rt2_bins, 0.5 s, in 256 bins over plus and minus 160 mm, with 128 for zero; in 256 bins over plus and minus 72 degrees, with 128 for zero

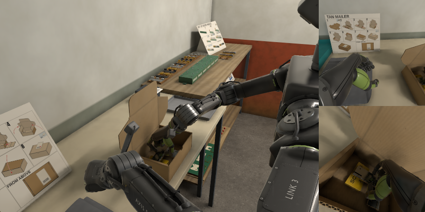R 487 16 27, -1 1 -100, 100 1 -1, 20, tips 16 22 107, 18 70 108, 6 45 63, -10 43 56, -22 42 51. L 485 321 157, 13 -56 -82, -97 -24 1, 36, tips 15 -21 124, 21 -72 126, 4 -73 125, -12 -73 121, -27 -75 110. Base. Camera 113 716 638, 42 -79 -44, -88 -47 -2

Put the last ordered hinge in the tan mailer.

0 128 128 125 128 128 128 241 128 128 128 128 128 128 128 128 128 128 128 128 128 128 128 128 128 128 128 128 128 159 128 128 128 128 128 128 128 128 128 128 128 128 128 128 128 128 128 128
